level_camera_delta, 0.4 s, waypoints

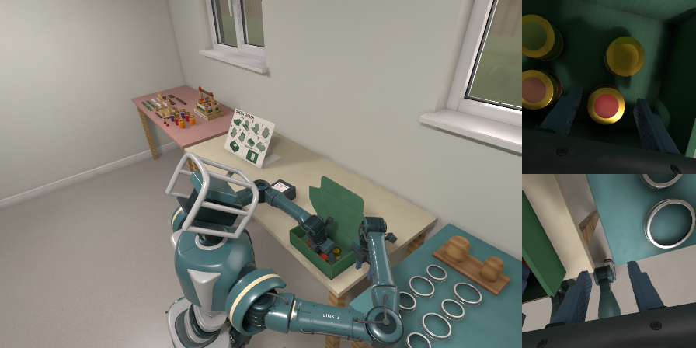R 294 892 687, -4 100 -2, 51 0 -86, 44. L 188 977 851, 26 95 18, 56 0 -83, 62. Base. Camera 1829, -5 55 83, 100 8 0

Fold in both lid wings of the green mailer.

R500500500 L498430508500500500498 B500500500
